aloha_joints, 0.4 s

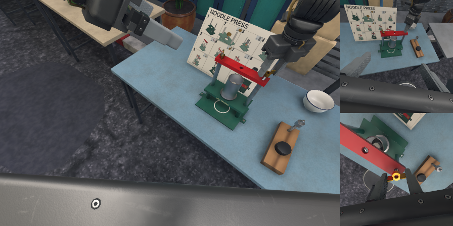R joints 123 36 -123 105 -71 22 -36, 522 -299 298, 1 1 -100, 18 -98 0, 39. L joints 121 36 -70 138 -62 5 -30, 401 41 512, 38 -67 -64, -86 -50 1, 110. Torso joints 708. Base. Camera 118 4 669, 52 3 -85, 6 -100 0
[2.119, 0.624, -1.222, 2.402, -1.088, 0.087, -0.518, 1.00, 2.145, 0.632, -2.145, 1.826, -1.243, 0.384, -0.623, 0.35, 0.708, 0.000, 0.000, 0.000]

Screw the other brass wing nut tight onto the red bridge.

[2.119, 0.624, -1.222, 2.403, -1.088, 0.087, -0.518, 1.00, 2.121, 0.635, -2.147, 1.832, -1.230, 0.359, -0.618, 0.01, 0.709, 0.000, 0.000, 0.000]
